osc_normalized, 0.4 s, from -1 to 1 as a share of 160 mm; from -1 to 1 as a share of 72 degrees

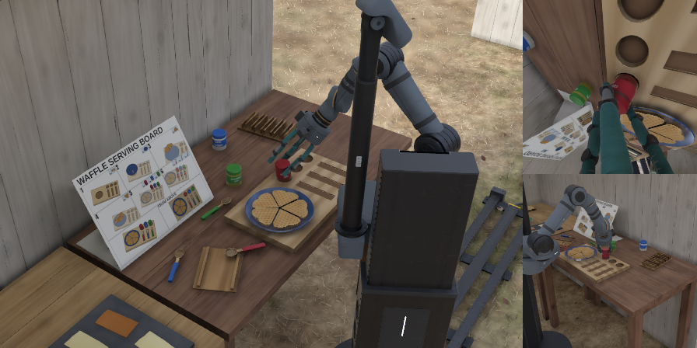R 360 379 81, -16 62 -77, 19 -75 -64, 59. Base. Camera -1511 322 1468, 79 5 -61, 7 -100 0

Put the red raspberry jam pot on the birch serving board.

[0.012, -0.032, -0.045, 0.057, 0.016, 0.001, 0.13, 0.000, 0.000, 0.000]
